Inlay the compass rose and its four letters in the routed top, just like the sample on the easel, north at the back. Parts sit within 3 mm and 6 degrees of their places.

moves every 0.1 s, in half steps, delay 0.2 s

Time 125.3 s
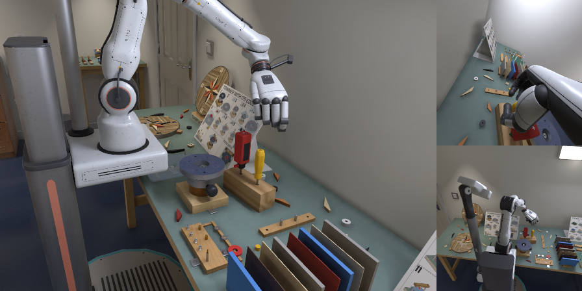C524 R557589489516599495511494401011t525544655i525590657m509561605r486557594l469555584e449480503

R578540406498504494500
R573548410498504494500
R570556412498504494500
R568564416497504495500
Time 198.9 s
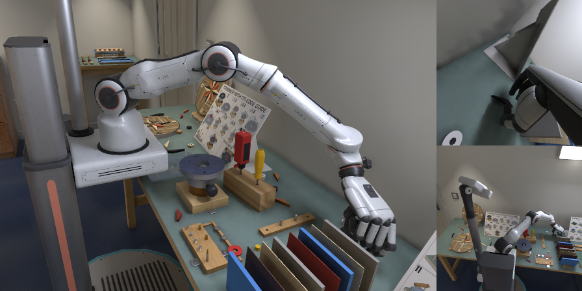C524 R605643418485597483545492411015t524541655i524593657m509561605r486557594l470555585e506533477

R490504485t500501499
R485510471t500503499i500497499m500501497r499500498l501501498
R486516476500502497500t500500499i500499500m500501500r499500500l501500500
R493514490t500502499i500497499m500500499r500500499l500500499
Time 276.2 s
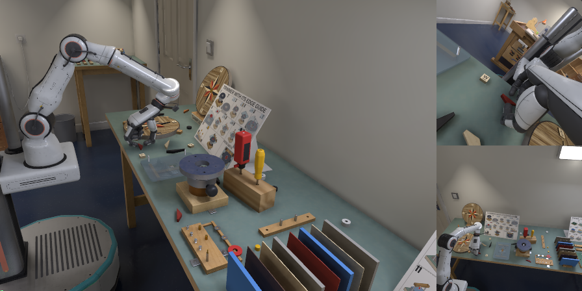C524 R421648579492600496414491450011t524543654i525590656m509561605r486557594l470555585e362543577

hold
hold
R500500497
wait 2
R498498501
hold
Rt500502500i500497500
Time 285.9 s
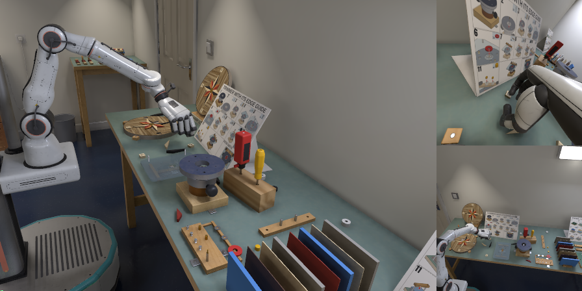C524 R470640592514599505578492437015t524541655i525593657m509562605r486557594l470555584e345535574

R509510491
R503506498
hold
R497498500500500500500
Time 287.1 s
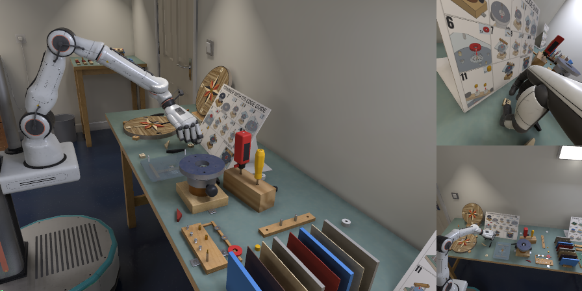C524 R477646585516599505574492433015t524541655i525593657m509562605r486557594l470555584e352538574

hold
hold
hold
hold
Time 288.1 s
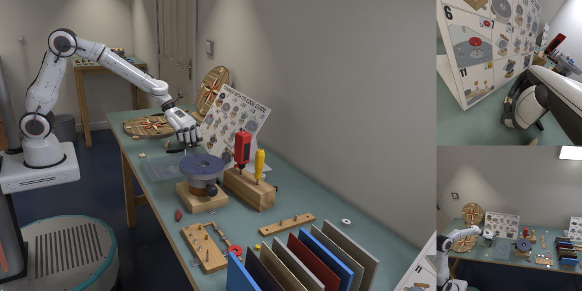C524 R477648585516599505574491433009t524545655i525589657m509562605r486557594l470555584e353538574

Rt500503500i500494500
Rt500499500i500498500
Rt500501499i500498498m500500499r500500499l500500499
Rt500502498i500497497m500499495r500500496l500501497
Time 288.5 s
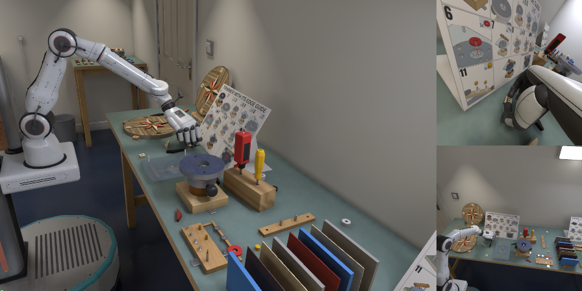C524 R477648585516599505574491433005t524547655i526584658m509562605r486557594l470555584e353538574

Rt500504498i500496498l501501496
Rm500500495r500500496l501501496
Rm500500495r500500496l501501497
Rr500500496l500501497
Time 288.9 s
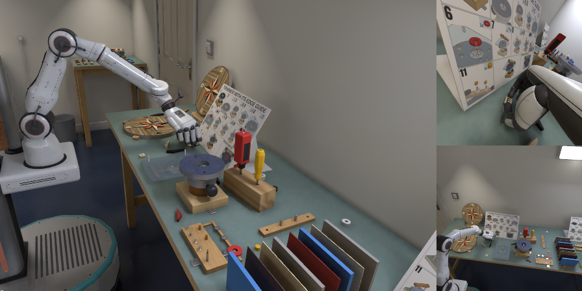C524 R477648585516599505574491433005t524546655i525583657m509561601r486557590l470556581e353538574

Rm500501496r500501497l500501497
hold
R500490500r499502498
R497482500
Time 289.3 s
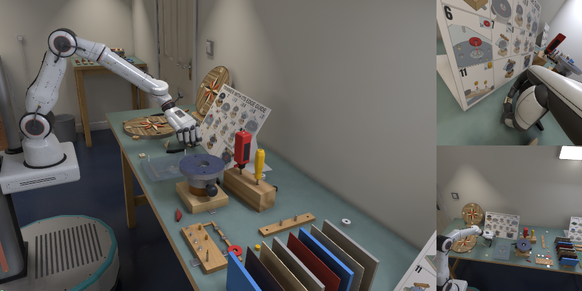C524 R477648585516599505574491433005t524546655i525583657m509562596r486558586l470557577e353538574

R491470504500494500500
R480464509503486500500
R467464519503472500500
R454470525506462501500
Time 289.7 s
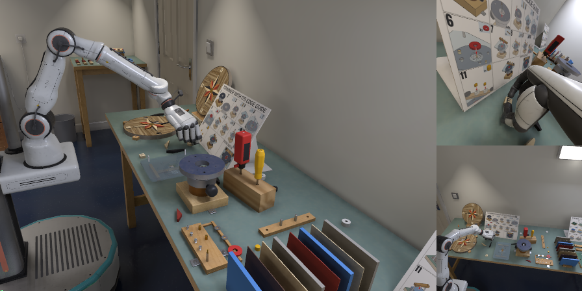C524 R477645585516599505575491434006t524546655i525583657m509563594r486559584l469558576e351537574

R444480532507454503500
R441488534507450503500
R446496531507456503500
R454498525507462503500
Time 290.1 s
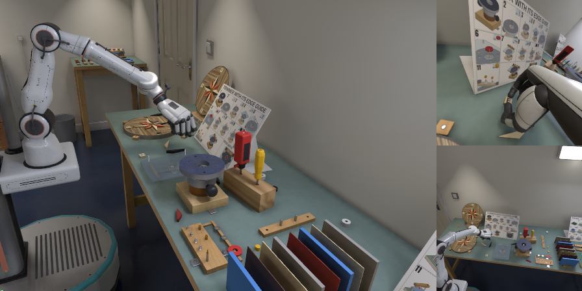C524 R467639591513598512590494456006t524546655i525583657m509563594r486559584l469558576e338533570

R462500522505468504500
R468500520504470502500
R469500519504474502500
R471498518505474504500
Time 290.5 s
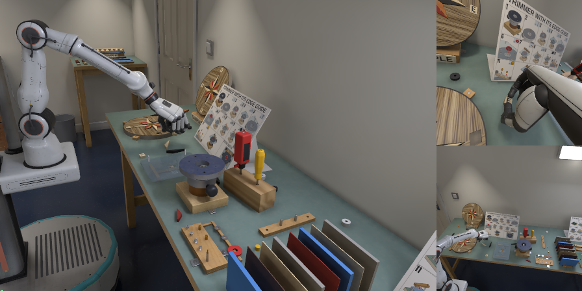C524 R457638597507598517599496483006t524546655i525583657m509563594r486559584l469558576e329531567

R468500520503474505500
R466500521503472505500
R464498522503470505500
R463498524505468504500
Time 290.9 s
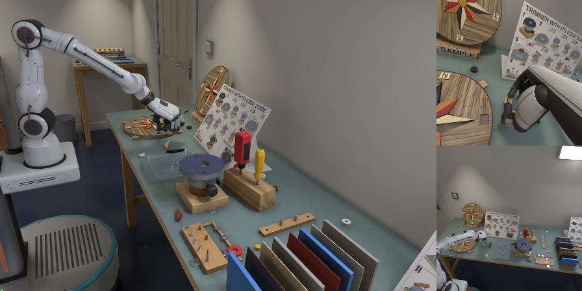C524 R450638602502598520600497503006t524546655i525583657m509563594r486559584l469558576e326530566

R462500526505466504500
R464502525503468505500
R469506522503472505500
R473508517502478503500
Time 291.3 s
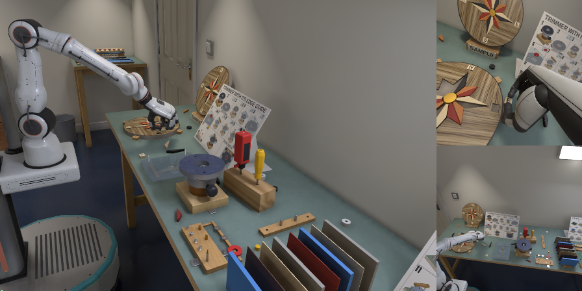C524 R442638607495598521596499526006t524546655i525583657m509563594r486559584l469558576e324530565

R481510511502484503500
R489510505502490503500
hold
R498502501
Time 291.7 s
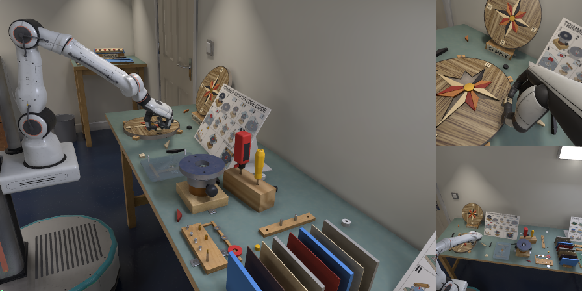C524 R436640611490597520591501542006t524546655i525583657m509563594r486559584l469558576e325530565

hold
hold
R499500498
R502502499503502500500
R503506498506504501500
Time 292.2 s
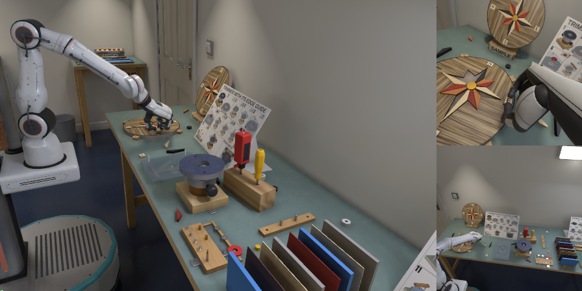C524 R436641611489597520590501544006t524546655i525583657m509563594r486559584l469558576e326530565

R503508498
R503506498
R504504499
R503502498
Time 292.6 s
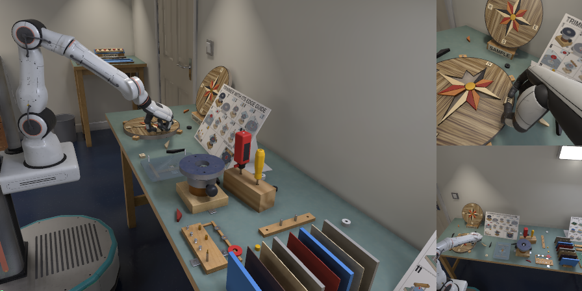C524 R437642611488597523591501542006t524546655i525583657m509563594r486559584l469558576e327530565

R500502500498500494500
R496504501497500485500
R494506502493500480500
R494506502493500480500
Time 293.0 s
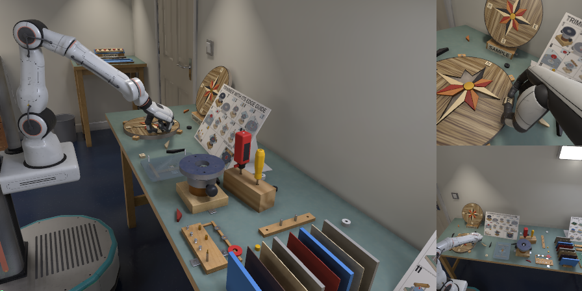C524 R437643611490597522591500542006t524545655i525583657m509563594r486559584l469558576e328531566

R496504501
hold
hold
hold
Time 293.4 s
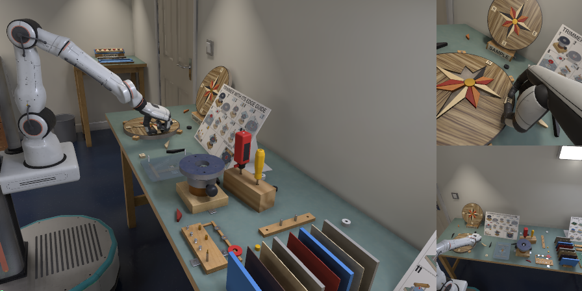C524 R437644611502598519590490543006t524546655i525583657m509563594r486559584l469558576e323530565

hold
R499500498500502500500t500502499i500498499
Rt500500501i500499500
Rt500499500i500501500
Rt500498500i500502500
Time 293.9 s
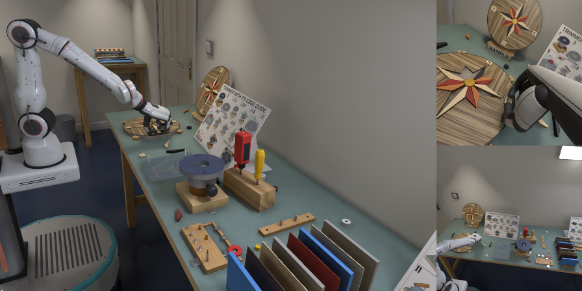C524 R437645611502598519590490542006t524546655i525583657m509563594r486559584l469558576e323530565

R500500500500498500500t500497500i500503500
Rt500496500i499503500
Rt500492500i499508499m500499504r500500503l500499502
Rt500492500m500499507r500501504l500498505
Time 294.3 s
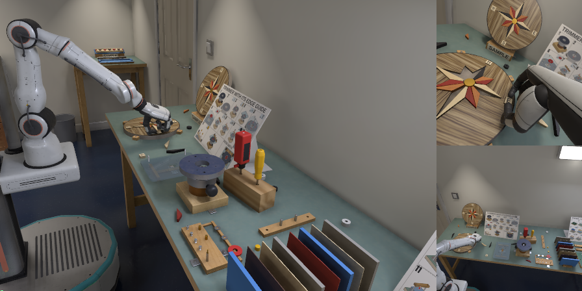C524 R437645611502598519590490542008t524545654i525585657m509563594r486559584l469558576e323530565

R497494500t500493501m500500508r500501505l501498505
R499488498i500501500m500500506r500500503l501499505
R500474497t500501501r500500503
R505462494499502498500t500505500m500500502r500499502l500500502
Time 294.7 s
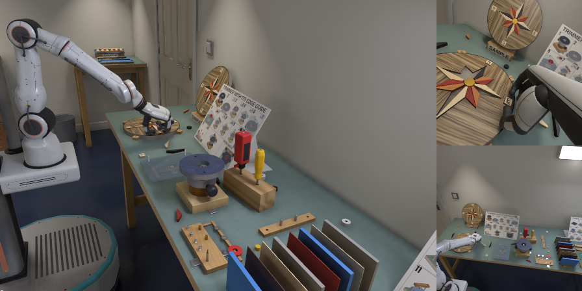C524 R437644611502598519590490543019t524536654i524593656m509561601r486560588l469556581e323530565

R514452478496502498500r500499502
R526452460493500497500
R540460438490500497500r500499502l501500501
R551472423487502495500t500501500
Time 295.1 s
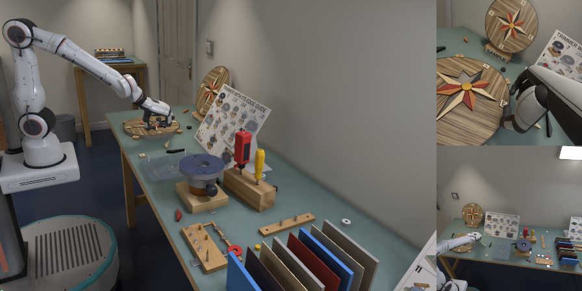C524 R438637609503598518590490542017t524539655i524593656m509561605r486559592l469555584e319530564

R558486413485502493500r500499501
R566496405484502494500
R566500402484504494500
R564500404483504493500
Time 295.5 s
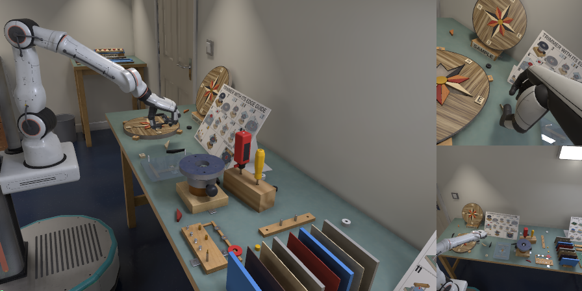C524 R449631593507599509590490542015t524541655i524593656m509561605r486558594l470555585e323530564

R564500404483502490500
R564500404481502491500
R564500404483504493500
R563498405483504493500
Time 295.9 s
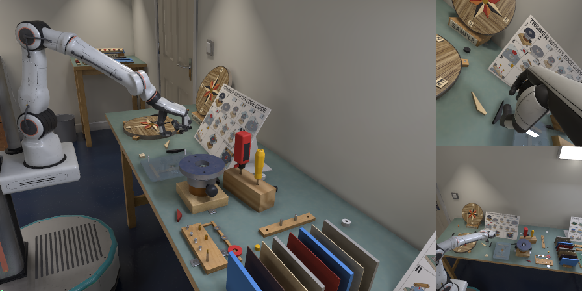C524 R464631571511599498590491542015t524541655i524593656m509561605r486557594l470555585e334531563

R563498405483504490500
R564498404483502490500
R566500405481502491500
R566502405481504491500
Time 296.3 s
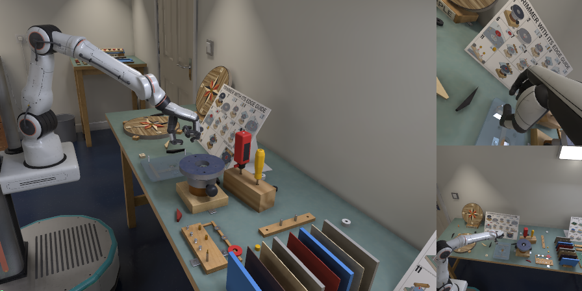C524 R478631550516598486591491541015t524541655i524593656m509561605r486557594l470555585e345534559

R562506408481504491500
R558514415484502491500
R550526428487502492500
R538534446490502492500
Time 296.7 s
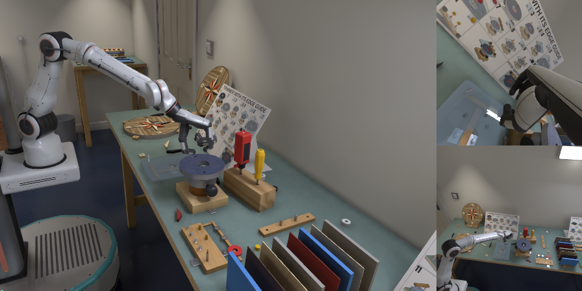C524 R492632529520595474591492540015t524541655i524593656m509561605r486557594l470555585e357540553

R524536464491500494500
R515532480
R507524493
R502514499
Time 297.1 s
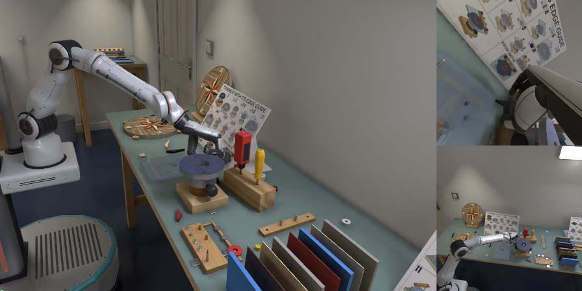C524 R502638515522592467591492540015t524541655i524593656m509561605r486557594l470555585e366546548

R497506502499502498500
R497500502
hold
hold
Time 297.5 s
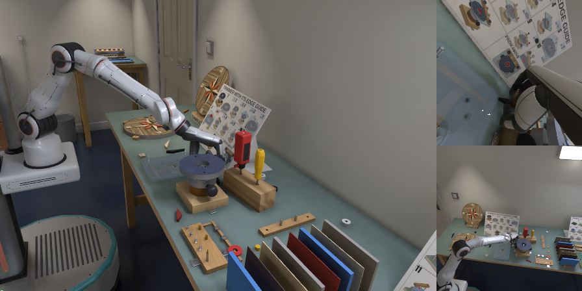C524 R503643514523591466592492539015t524541655i524593656m509561605r486557594l470555585e368547548

hold
hold
hold
R498496504
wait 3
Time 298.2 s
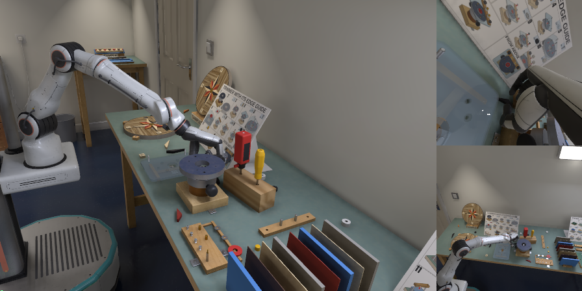C524 R503642514523591466592491539015t524541655i524593656m509561605r486557594l470555585e367547548

R510502490
R523504484499498498500t500502499i500497499m500500498r500500498l500500498
R525506483t500501500i500498500m500500501r500500501l501500500
R518504487t500501500i500499500m500500501r500500501l501500500
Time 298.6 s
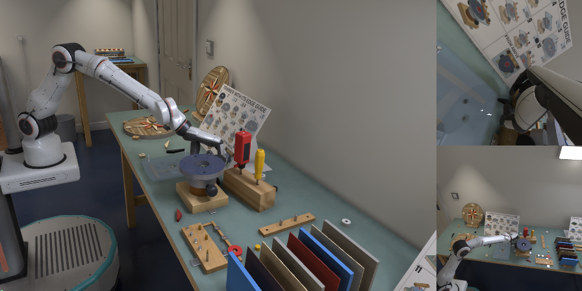C524 R504643513523591465592492539015t524541655i524593656m509561605r486557593l470555585e368548547

R509508491t500502499i500498499m500500497r500500497l500501498
R502514496t500499500i500499500m500501500r500499500l499500500
R498512501t500501499i500498499m500500499r500500499l500500499
R497508502t500500501i500500501m500500503r500500502l501500502
